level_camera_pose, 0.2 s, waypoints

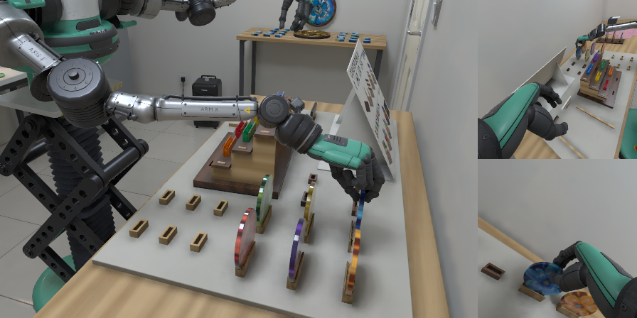R 226 378 596, 36 93 -12, 88 -38 -28, 4, tips 15 37 124, 23 56 125, 7 56 125, -10 40 61, -21 40 55. L 158 186 1272, -31 92 -23, -60 0 80, 40, tips 15 -19 125, 23 -74 125, 6 -74 125, -10 -40 66, -22 -39 59. Base. Camera 501, 0 46 89, 100 -1 0
R556594399536593488588462472004t500500500i500500500m500500500r500500500l500500500 L539547568469592477440500580040t500500500i500500500m500500500r500500500l500500500 B500500500

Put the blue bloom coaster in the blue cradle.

R555589401536593488588462472000t502519493i498490496m499490495r500500497l500500498
